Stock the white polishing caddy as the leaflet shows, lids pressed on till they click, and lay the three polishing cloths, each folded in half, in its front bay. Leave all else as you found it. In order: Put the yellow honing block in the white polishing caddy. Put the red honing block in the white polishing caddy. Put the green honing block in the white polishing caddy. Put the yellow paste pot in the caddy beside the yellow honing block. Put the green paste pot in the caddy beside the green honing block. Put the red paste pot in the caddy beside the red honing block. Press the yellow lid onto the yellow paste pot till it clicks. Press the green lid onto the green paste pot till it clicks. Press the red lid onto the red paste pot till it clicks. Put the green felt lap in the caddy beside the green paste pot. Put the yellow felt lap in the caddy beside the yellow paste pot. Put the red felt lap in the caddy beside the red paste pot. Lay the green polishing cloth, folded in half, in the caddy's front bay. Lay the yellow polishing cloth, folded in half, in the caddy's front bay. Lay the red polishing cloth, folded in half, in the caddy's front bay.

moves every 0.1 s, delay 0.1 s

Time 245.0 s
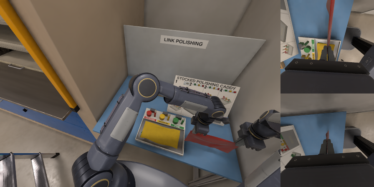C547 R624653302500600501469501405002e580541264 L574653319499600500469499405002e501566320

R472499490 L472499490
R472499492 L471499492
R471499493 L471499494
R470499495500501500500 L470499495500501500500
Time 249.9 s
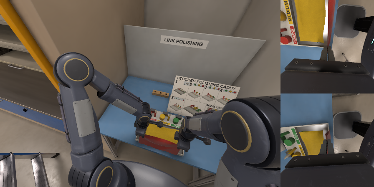C547 R554666305500600500467500405002e545539268 L504666322500600500467500406002e452548317

R505505513 L504505513
R505506512 L505505513
R505506512 L505506512
R505506513 L505506513
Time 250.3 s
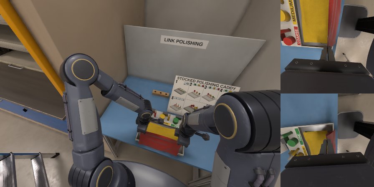C547 R556668311500600500467500405002e546541273 L506668329500600500467500406002e453551321

R504507512 L504507512
R504507511 L504507512
R504508512 L504507511
R504508512 L505508511
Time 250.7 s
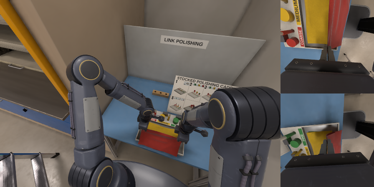C547 R558671317500600500467500405002e547544278 L508672334500600500467500406002e455555325

R505508511 L504508511
R505508511 L504508512
R504508511 L504508512
R504508512 L504509511
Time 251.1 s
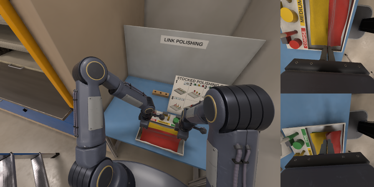C547 R559675321500600500467500405002e548548284 L509675339500600500467500406002e457558328

R504509511 L504509511
R504509511 L504508511
R504509511 L504509511
R504509511 L504509511
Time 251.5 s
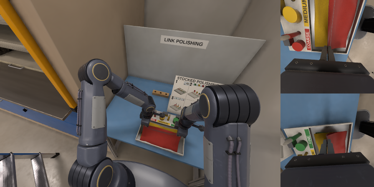C547 R561679327500600500467500405002e549552289 L511679344500600500467500406002e459562332

R504510510 L504509510
R504510510 L504509510
R504510509 L504510510e502513509
R504509509 L503510509
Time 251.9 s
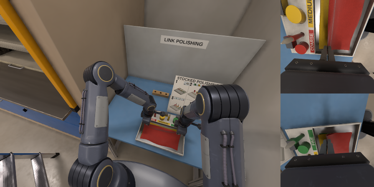C547 R563683331500600499467500405002e550557293 L513683348500600500467500406002e461566335

R503509507 L502509507
R502507506 L502507505
R501505503 L501505503
R501502502 L501502502
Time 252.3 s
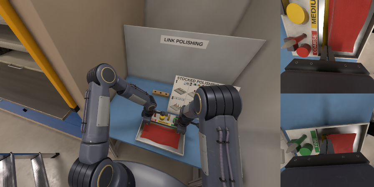C547 R564687335500600500467500405002e550560297 L514687352500600500467500406002e462570338

hold
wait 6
R500500499500500500510 L501499499500500500510
hold
hold
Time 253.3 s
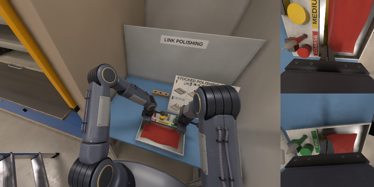C547 R564688335500600500467500405002e551561298 L514687353500600500467500406002e463571338

hold
hold
hold
R500499499500500500506 L500499499500500500506
R501498499 L500498499
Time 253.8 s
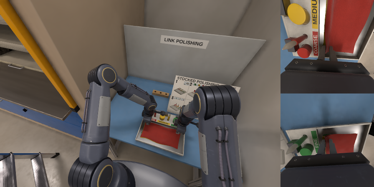C547 R564688335500600500467500405012e551561298 L514687352500600500467500406012e463571338

R501496500501500500504 L500497500500500500504
R501496501 L500496501
R500495502500500500500 L501495501
R501494502 L501494501
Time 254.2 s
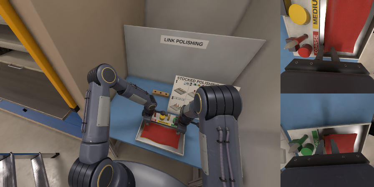C547 R564687336500600500467500405022e551561297 L514686353500600500467500406022e462571338

R501493501 L501493502
R501491501 L501491502
R500489500500500500504 L500489500501500500504
R500486500 L500486499
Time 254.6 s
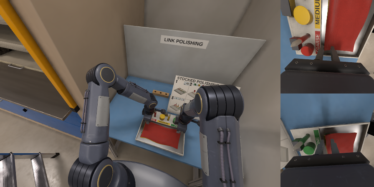C547 R565684337500600500467500405022e551559296 L515684354500600500467500406022e462570337

R500481497500500500512 L499481497500500500512
R500477494 L497476495
R501473490500500500528 L492473493500500500521
R504470486 L489471492
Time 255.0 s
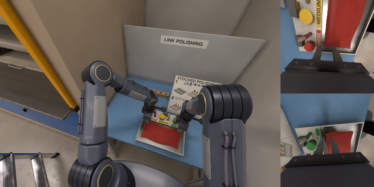C547 R565677336500600500467500405031e550555291 L514676353500600500467500406034e459565334

R508468483500500500522 L485469491500500500520
R511469481 L481468491
R514470479500500500522 L477469491500500500523
R516472479 L475472492
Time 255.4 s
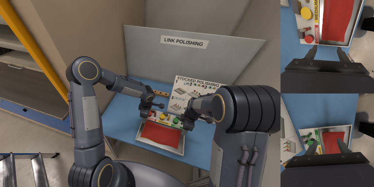C547 R567666331500600500467500405068e552546281 L509666350501600501467501406068e451556326

R517474478500500500518 L474474494499500501518
R517478479 L475478494
R516482482499500500511 L478482495500500500510
R514485485 L481485496
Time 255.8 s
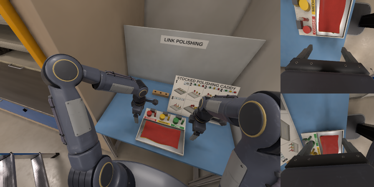C547 R573655322500600500467500405100e556539269 L499654348500600500467500406100e442549316

R509489489 L486489497
R505493493500500499500 L492493497
R503497496 L496496498
R501499498
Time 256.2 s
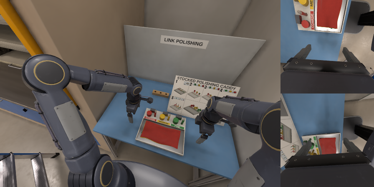C547 R578649317500600500467500405110e559537263 L492649347501600501467501406109e437546310

hold
hold
hold
hold
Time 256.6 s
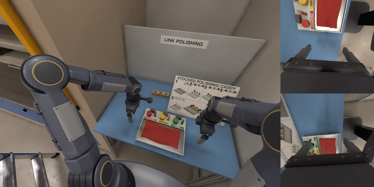C547 R579649317500600500467500405110e559536263 L491648347500600500467501406109e437546310

hold
hold
hold
hold
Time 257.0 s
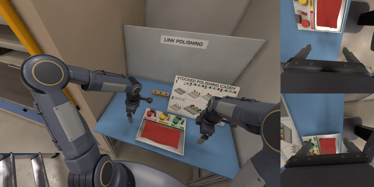C547 R579649317500600500467500405110e559536263 L491648347500600500467501406109e437546310

done
